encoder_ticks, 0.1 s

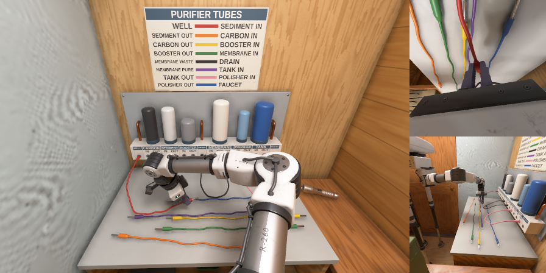R joints 33 104 -101 106 84 -94 139, 742 71 77, 17 -39 -91, 92 38 1, 12. Torso joints 659. Base. Head 0 28. Camera 261 0 618, 88 0 -47, 0 -100 0
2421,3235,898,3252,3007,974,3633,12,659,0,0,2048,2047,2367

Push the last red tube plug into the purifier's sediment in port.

2404,3248,914,3238,2980,1012,3475,0,659,0,0,2048,2049,2368
